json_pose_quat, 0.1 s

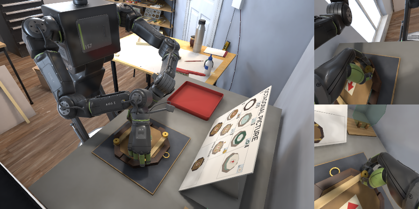R 598 -180 52, 0 0 -100, 68 -73 0, 19, tips 15 29 125, 24 62 126, 7 63 126, -10 40 66, -21 39 59. L 437 -59 52, 0 -1 -100, 61 80 0, 19, tips 15 -30 124, 24 -64 126, 6 -63 126, -10 -40 66, -21 -39 60. Base. Camera 876 -457 632, -50 59 -64, 75 67 4
{"right": {"position": [0.598, -0.180, 0.052], "rotation": [0.001, -0.930, -0.368, -0.001], "gripper": 0.019, "thumb": [0.015, 0.029, 0.125], "index": [0.024, 0.062, 0.126], "middle": [0.007, 0.063, 0.126], "ring": [-0.010, 0.040, 0.066], "little": [-0.021, 0.039, 0.059]}, "left": {"position": [0.437, -0.059, 0.052], "rotation": [0.002, 0.320, 0.948, -0.003], "gripper": 0.019, "thumb": [0.015, -0.030, 0.124], "index": [0.024, -0.064, 0.126], "middle": [0.006, -0.063, 0.126], "ring": [-0.010, -0.040, 0.066], "little": [-0.021, -0.039, 0.060]}, "base": [0.000, 0.000, 0.000]}

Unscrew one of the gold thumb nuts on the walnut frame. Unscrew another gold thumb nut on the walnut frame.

{"right": {"position": [0.599, -0.180, 0.052], "rotation": [0.002, -0.925, -0.380, -0.001], "gripper": 0.002, "thumb": [0.016, 0.041, 0.121], "index": [0.023, 0.055, 0.124], "middle": [0.006, 0.055, 0.123], "ring": [-0.010, 0.040, 0.063], "little": [-0.020, 0.039, 0.056]}, "left": {"rotation": [0.001, 0.307, 0.952, -0.003], "gripper": 0.002, "thumb": [0.016, -0.041, 0.121], "index": [0.023, -0.059, 0.124], "middle": [0.006, -0.056, 0.123], "ring": [-0.010, -0.040, 0.063], "little": [-0.020, -0.039, 0.057]}}
